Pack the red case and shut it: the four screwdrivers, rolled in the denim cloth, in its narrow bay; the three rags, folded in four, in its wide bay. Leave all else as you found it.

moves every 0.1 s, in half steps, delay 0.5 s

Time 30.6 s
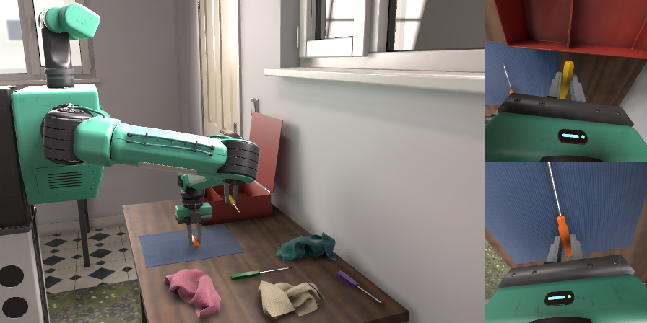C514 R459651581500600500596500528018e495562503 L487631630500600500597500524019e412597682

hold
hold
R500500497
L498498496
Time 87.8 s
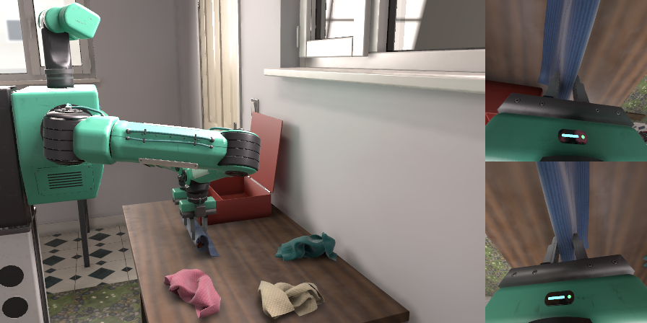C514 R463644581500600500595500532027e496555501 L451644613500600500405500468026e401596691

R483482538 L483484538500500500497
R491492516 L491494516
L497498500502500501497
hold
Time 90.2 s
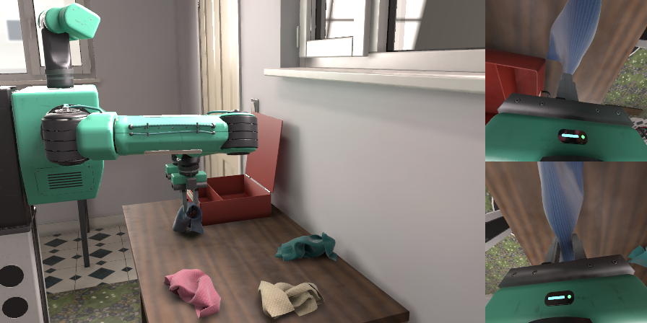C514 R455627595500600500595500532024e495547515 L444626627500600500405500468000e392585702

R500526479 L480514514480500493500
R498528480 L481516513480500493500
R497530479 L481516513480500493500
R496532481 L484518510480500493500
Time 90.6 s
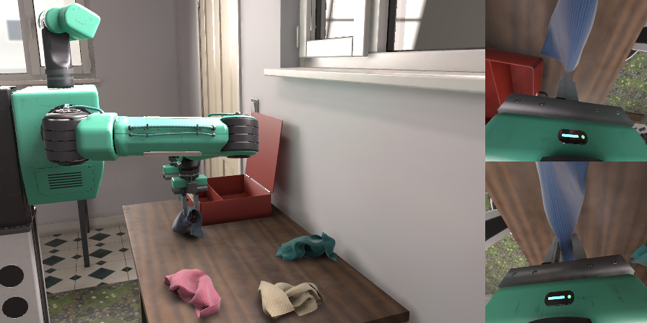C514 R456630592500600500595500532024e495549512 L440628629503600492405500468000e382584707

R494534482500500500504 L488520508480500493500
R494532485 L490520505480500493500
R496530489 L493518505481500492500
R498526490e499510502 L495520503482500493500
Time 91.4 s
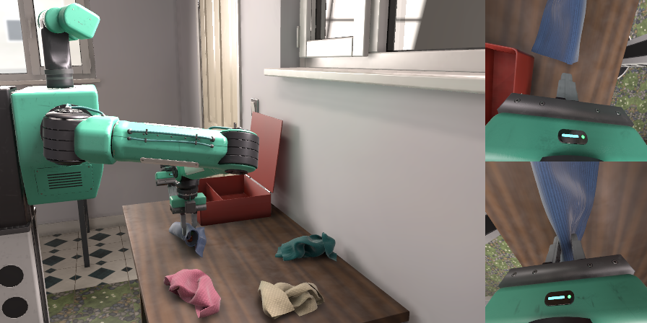C514 R455644584500600500595500532021e495557507 L433636635513591461405500468000e354577713

R495518496 L497520500487500497500
R495520496 L498520499487500497500
R498524496 L500518497488500495500
R501524496500500497500 L501510498
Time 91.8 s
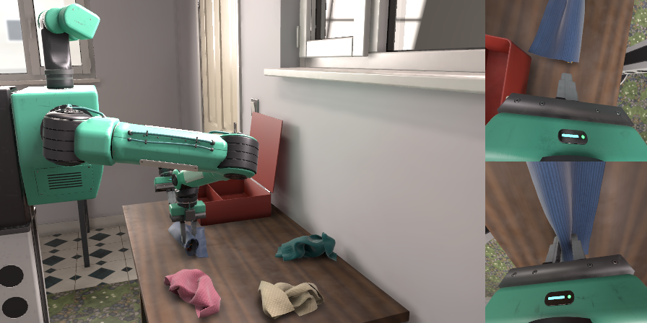C514 R454650582500600500595500532021e495560507 L432641636517585450405500468000e347575714

hold
L500498497
hold
R500504497500500500504
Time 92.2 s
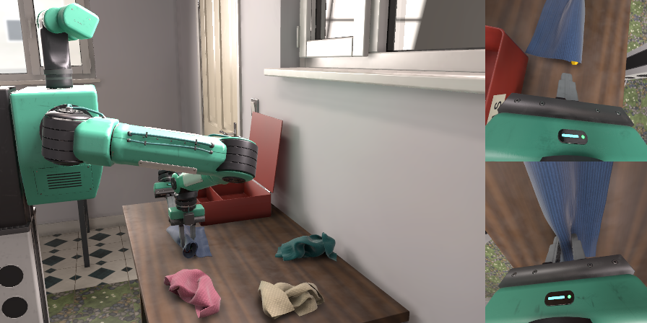C514 R453652582499600500595501532022e495562507 L432646636520578441405500468000e345575713

hold
hold
L500498497
hold
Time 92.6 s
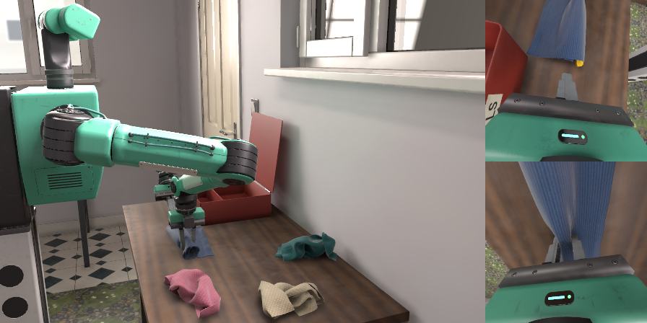C514 R453655582500600500595500532023e494564507 L432648636521577439405500468000e344576713

hold
L495504490
R500504497500500500510 L487512484
L483516480
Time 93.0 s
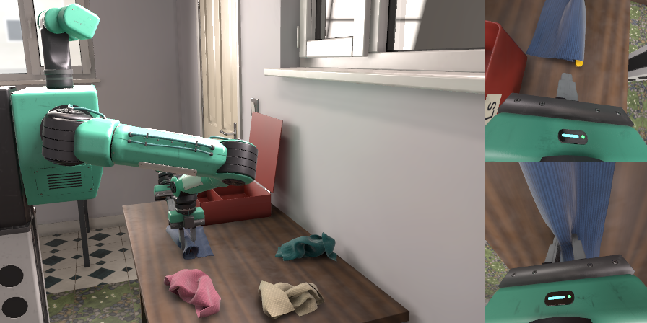C514 R453655582500600500595500532023e494564507 L432648636521577439405500468000e344576713

R500502497499500502508 L481518479
L482516477
L486514480
L489508488
hold
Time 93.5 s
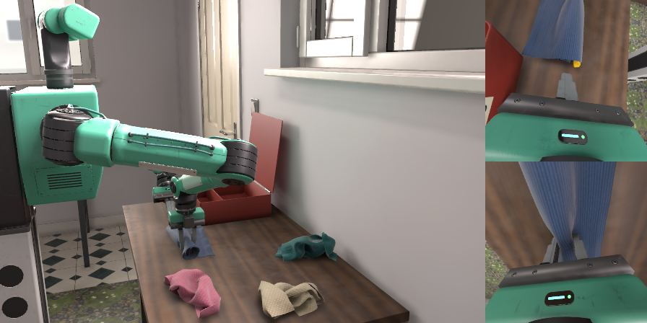C514 R453655582500600500595500532033e494564507 L430650634521577439405500468000e344577713

hold
hold
hold
hold
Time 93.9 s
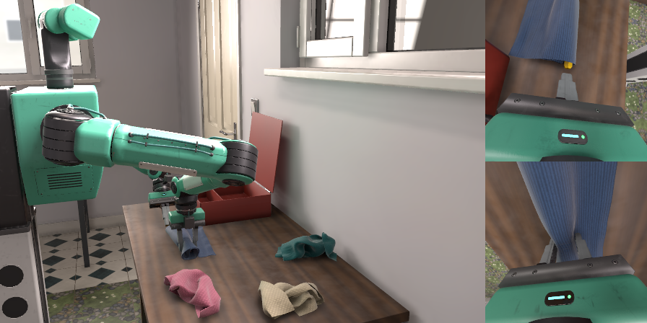C514 R453655582500600500595500532036e494564507 L427653630521577439405500468000e343579712

R498498496
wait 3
L502498491
L506498484
L507498480
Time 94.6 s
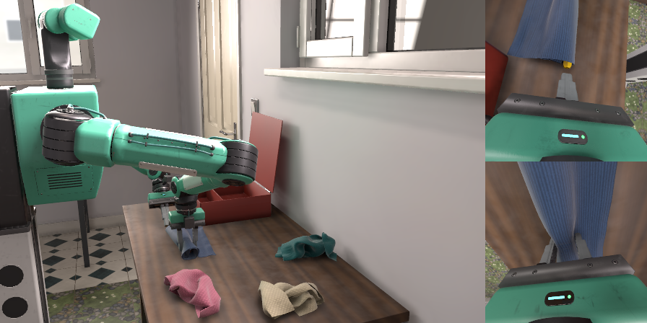C514 R453655581500600500595500532036e494564507 L427653630521577439405500468000e343579712

L505500478
L507500477
L507498480
L507498480
L508498478
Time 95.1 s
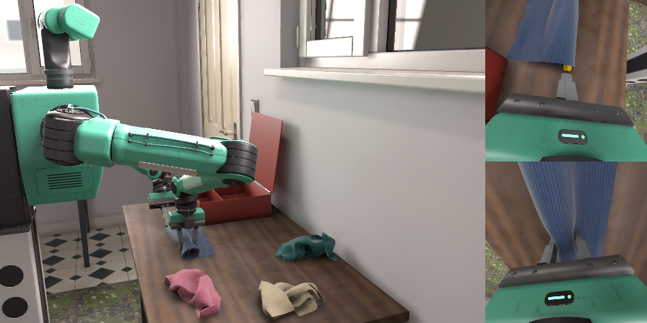C514 R453655581500600500595500532036e494564507 L428653628521577439405500468000e344580712

L507498480
L506500481
L506500481
L504498485
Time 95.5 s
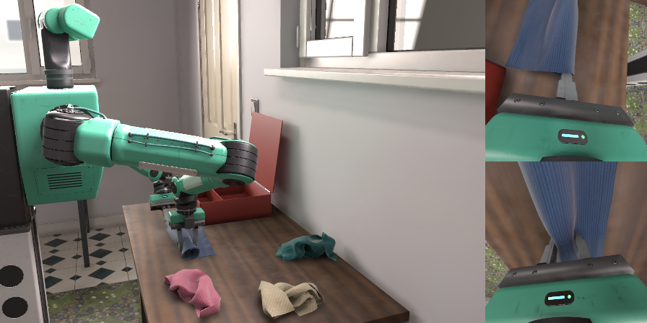C514 R453655581500600500595500532036e494564507 L430653624521577439405500468000e347583711

L501498490
L500498494
hold
hold
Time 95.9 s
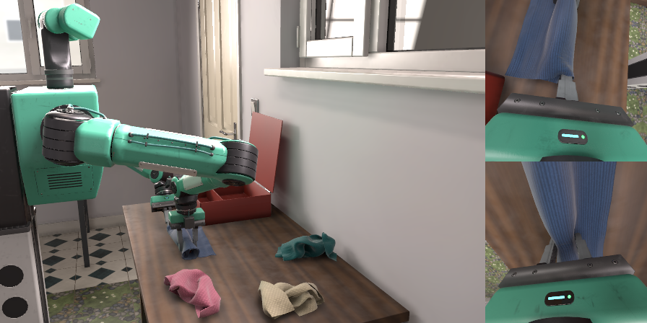C514 R453655581500600500595500532036e494564507 L432653620521577439405500468000e350587709

hold
L495496509
L490492521
L487490525
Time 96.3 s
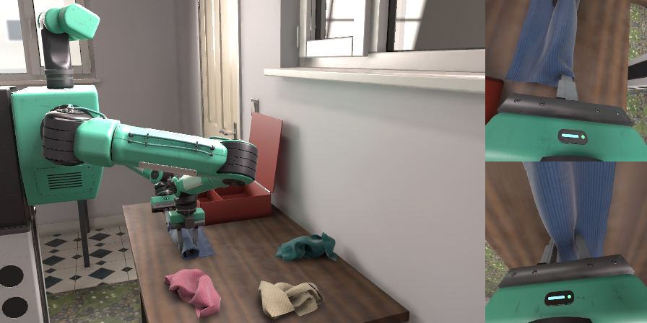C514 R453655581500600500595500532036e494564507 L432653618521577439405500468000e351588709

L485492524
L491496514
hold
hold
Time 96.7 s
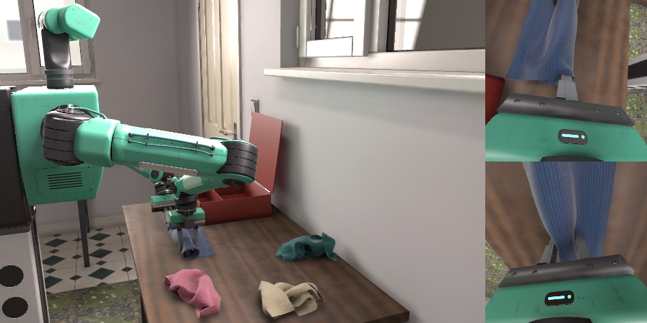C514 R453655581500600500595500532036e494564507 L432653620521577439405500468000e350587709

hold
R500498497501500498506 L501480498510500503513
R500498497501500498512 L503462500519500506528e525490505
L507460501523500507500
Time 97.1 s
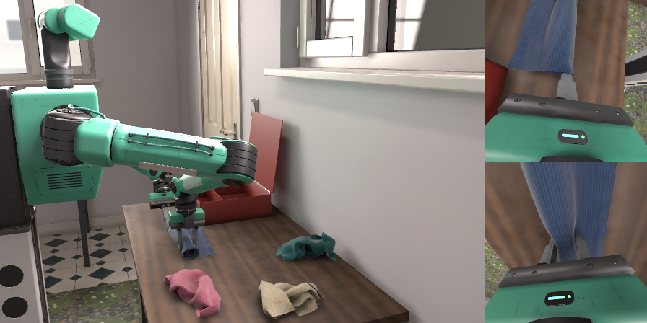C514 R453655581500600500595500532036e494564507 L429652624521577439405500468000e346583711

R500498497500500500508 L508468499526500509517
L510482498529500512500
R498498499500500500507 L512494492532500511516
L515498479532500511500
R498498499500500500507 L520498467532500511515
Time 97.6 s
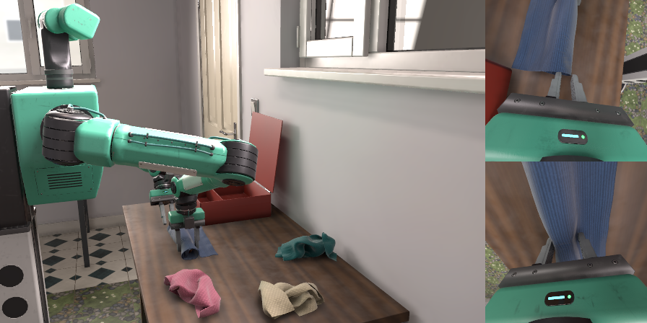C514 R453655581500600500595500532048e494564506 L430648625519581445405500468029e349582711

R500498497 L522498458532500511500
R500498497500500500506 L524498453533500510513
L524498450529500509500
L520498451525500508500
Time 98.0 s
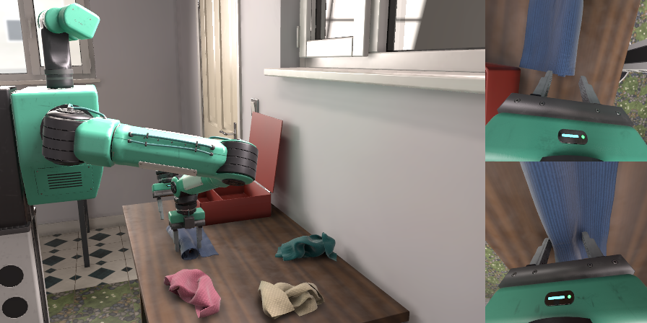C514 R454655581500600500595500532063e494563507 L432644624512592464405500468062e360586710

R497498497 L510498469516500506500
hold
hold
L497498500
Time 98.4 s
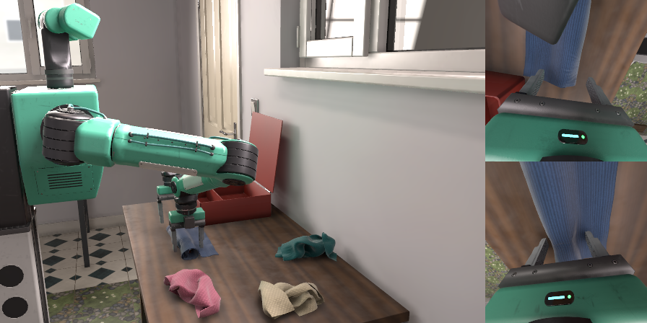C514 R454655581500600500595500532076e494563507 L438644617504599488405500468090e383596700

hold
hold
R498500499500500500496 L498514499500500500497
R497502497500500500490 L499528502500500500496
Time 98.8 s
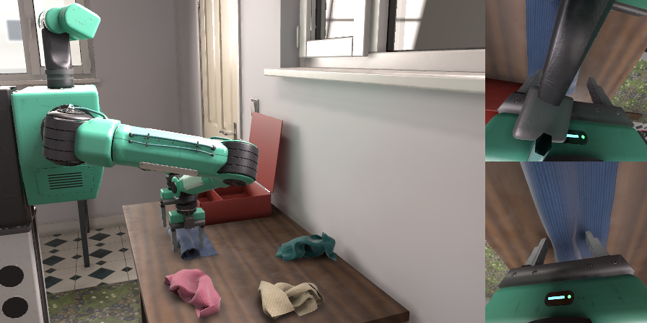C514 R454655581500600500595500532076e494563507 L441644610500600501405500468090e397600691

R494504498 L497534503
R496504499500500500486 L496536502
R496502499 L497536500
R497502497 L499530502
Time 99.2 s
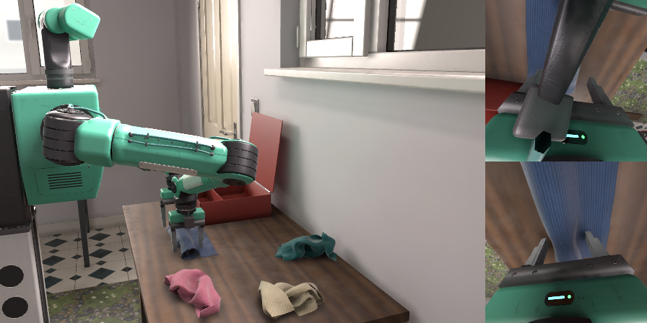C514 R454655581500600500595500532076e494563507 L441644610500600500405500468090e397600691

L497516500
L498504499500500500497
hold
hold
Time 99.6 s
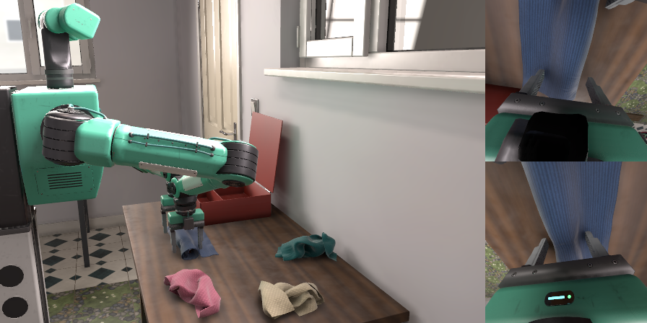C514 R453656581500600500595500532066e494564507 L441651611500600500405500468086e394602691

hold
hold
R498498499501500498491 L498498499500500500489
hold
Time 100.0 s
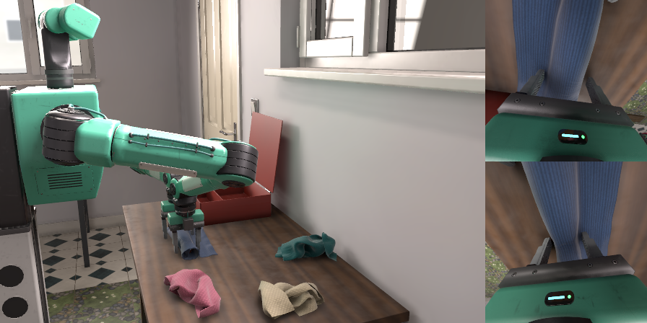C514 R453656581500600500595500532062e494564507 L441656611500600500405500468086e393603690

hold
hold
R497500497500500500491 L498498499501500498488
hold
R498498499
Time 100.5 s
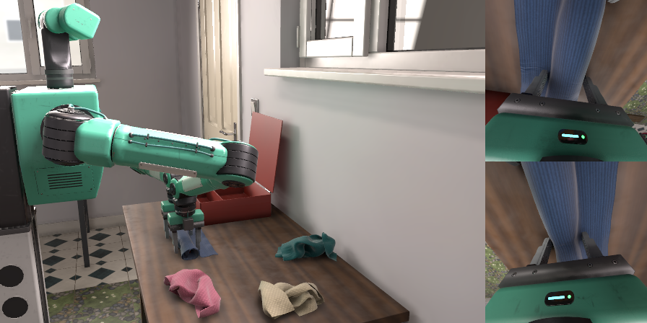C514 R453656581500600500595500532062e494564507 L441656611500600500405500468072e393603690

hold
hold
hold
hold
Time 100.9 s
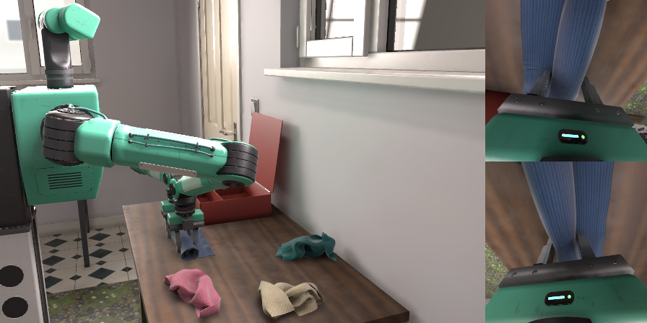C514 R453656581501600500595499532044e494565507 L441655611500600500405500468060e393603690

hold
hold
hold
hold
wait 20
